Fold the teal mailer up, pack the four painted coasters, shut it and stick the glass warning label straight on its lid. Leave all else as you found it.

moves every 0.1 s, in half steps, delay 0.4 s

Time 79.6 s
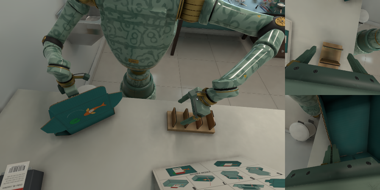C555 R422658352502600496551496414003e385621415 L549643330453588502505500600102e621568376

R574516487499534499500e543518467
R572514487499536499500e547518469
R573514486500538497500
R573514486500540497500
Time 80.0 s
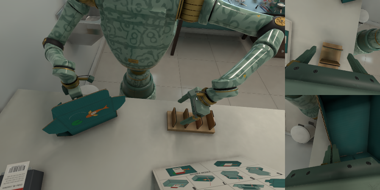C555 R428658351501600497544497410003e388621411 L548643330453588502506500600102e621568376

R574514487500536497500
R572514487500532497500 L499496499500500500496
R560514489500524497500 L493476498
R546514491500516497527e538512488 L482456497501498501491
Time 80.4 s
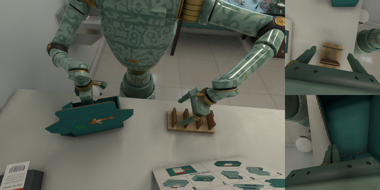C555 R442658348499600496520497402003e396622402 L548643330453588502506500600102e621568376

R527514497500510497500e526514499 L460450498500490503500
R513508499499504499500 L441452496499482501493
R501498501 L435462499497470503500e482478476
R499492501500500500510 L439474498497460505494e486478481
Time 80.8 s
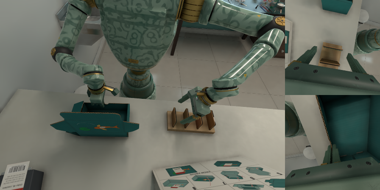C555 R456658345499600497497497400003e404621394 L548641330453588502506500600098e621568376

R499458501 L446484497497456505500
R500422500500500500504 L452490497497454505494
R488408495e459418456 L455494497497454505500
R472414487499504499504e455420468 L456496499497456505494
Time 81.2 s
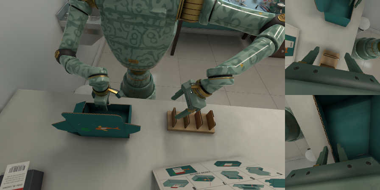C555 R459660344500600497493497400030e408623394 L537632329453588495492501600083e619564373

R459430478492524491500 L456498499497456505500
R451446472485544484500 L456500499497454505494
R449464470481556482500 L459502499496454504500
R455476473478560482505 L459504499497454505494
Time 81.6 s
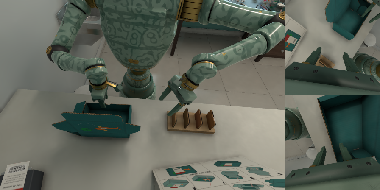C555 R459646344500600497494497400044e402612387 L527629328454586477459503591071e615561368

R459484478477562480500e471524542 L459506499497454505500
R459488478476562479500e476528545 L458506497495454507494
R459492478477562480500e479526545 L457510500495454507500
R460494479477562480504 L457514500497454505493
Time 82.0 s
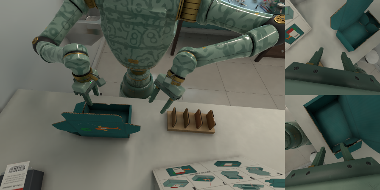C555 R449634338507599486466489407048e392605389 L518630327463584460432504573059e605560359

R461498481477562480500 L456520502498454504500
R459502481476562479500 L453526501498456504493
R456510480476562479500 L448536501497460505500e387516475
R456518480477560480503 L447544504497466503497e392524484
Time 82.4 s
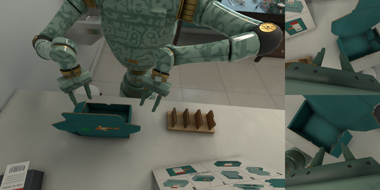C555 R440632333511593466426485435053e387610398 L509631327475581447411503546047e589561348

R467526487481550485500 L457546503499480501500e421534492
R481528493487536488500 L473538503e460530498
R492520497492520494500 L489524502
hold
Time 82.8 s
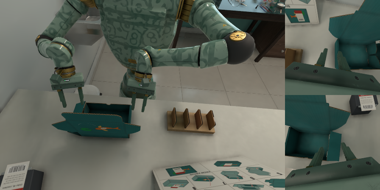C555 R431632328505585447403491478057e384615407 L499637326491579440401501516033e567564340

hold
hold
R501498501500500500500
hold
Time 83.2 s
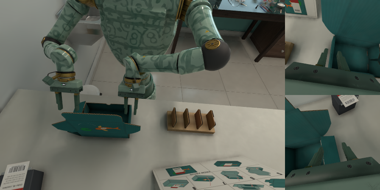C555 R425637326496579439400500506060e386621413 L492645327496579439400500507030e555570339

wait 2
R489508497500498484513 L494534484500494500500
R476516494499498466531 L491570468500490500492
R469524492499496453500e474500552 L492586470500492500500
R472526493497496449515 L497584481500496500489
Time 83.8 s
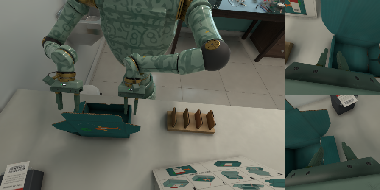C555 R425638326496579439400500507060e386621413 L492645327496579439400500507030e555570339

R478528493498496446500 L501564492
R479532492496498447500 L501542499
R484536491497498460500 L501526501e509532508
R495540494499500477500 L500518503e512532508
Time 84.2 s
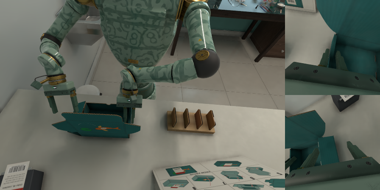C555 R421642325518577438403526504104e382620420 L490659321499579439400500502019e552579340

R513534497499500490500 L501518501
R530524498499500499483
R544512498 L503516500
R554500498500500500477
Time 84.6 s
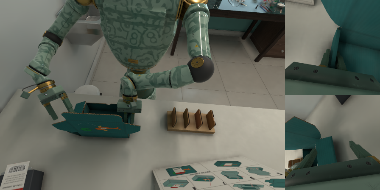C555 R417649323542566438417555502106e381622428 L490666320499579439400500502019e552587341

R551496497 L503514500494500500500
R546496497500500506488
R540496500500500516500
R534494499501500526500
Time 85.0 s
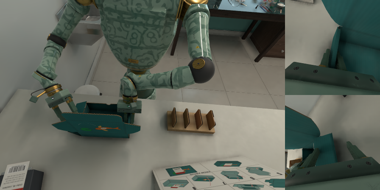C555 R424653322544565437418557501075e384625428 L490667320499580440400500502019e553588342

R528498499501500534500
R523500499501500534500
R511500498500500521500
hold
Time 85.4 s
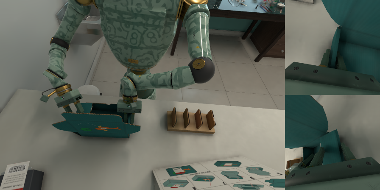C555 R434652322539568438414551502054e388628425 L490667320499580440400500502019e553588342

R500500500501500501503
R501500499500500500500
hold
hold
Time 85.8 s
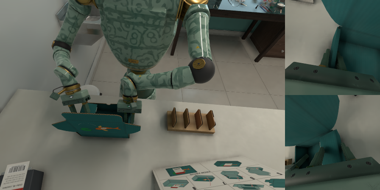C555 R437652322525574438406533502054e392629419 L490667320499580440400500502019e553588342

hold
hold
hold
R500500497
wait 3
R501500499500500518500
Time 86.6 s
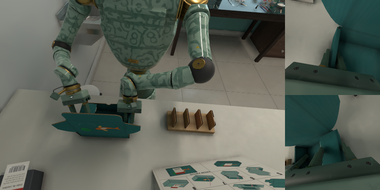C555 R437652322525574438406533502058e392629419 L490667320499580440400500502019e553588342

R501502499501500537500
R504502499500500545500
R503504500502500544500
R503512500501500528500
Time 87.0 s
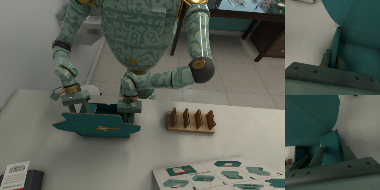C555 R437652322524575438405532502058e392629419 L490667320499580440400500502019e553588342

R501522499501500510491
R500528500
R497526500500500500487
R494522500
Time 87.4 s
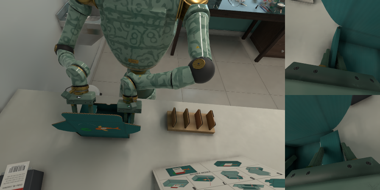C555 R438653322500579438400502502058e397630413 L490667320499580440400500502019e553588342

R493518501501500501493
R492516499501500510500
R489514499500500518496
R492512499500500524500
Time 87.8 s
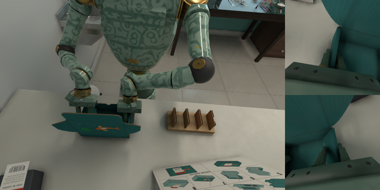C555 R438658322499579438400500502037e398631414 L490667320499580440400500502019e553588342

R492512499501500526490
R494510500502500517490
R503510500501500507491
R503508500501500501491
